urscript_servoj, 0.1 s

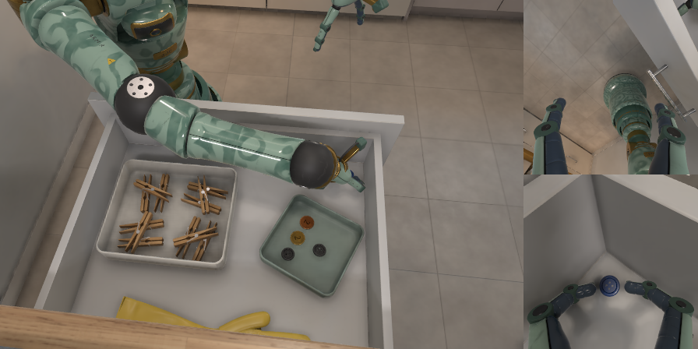R joints 94 0 -91 37 120 -60 29, 560 97 10, 3 64 -77, 100 -5 0, 24, tips 0 -18 84, 0 17 85. L joints 106 49 -67 104 -79 115 -32, 408 182 172, 0 0 -100, 0 -100 0, 83, tips 0 50 96, 0 -49 97. Torso joints 203. Camera 730 -233 591, -40 30 -87, 63 78 -1
servoj([1.6387, 0.0085, -1.5810, 0.6532, 2.1030, -1.0554, 0.5083]) # right
rq_move(181) # right
set_thumb([0.000, -0.018, 0.084]) # right
set_index([0.000, 0.017, 0.085]) # right
servoj([1.8567, 0.8562, -1.1722, 1.8065, -1.3857, 2.0106, -0.5662]) # left
rq_move(0) # left
set_thumb([0.000, 0.050, 0.096]) # left
set_index([0.000, -0.049, 0.097]) # left
set_torso([0.203])

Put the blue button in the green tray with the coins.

servoj([1.7029, 0.0643, -1.6341, 0.7384, 2.1648, -1.0543, 0.5438]) # right
rq_move(182) # right
set_index([0.000, 0.017, 0.084]) # right
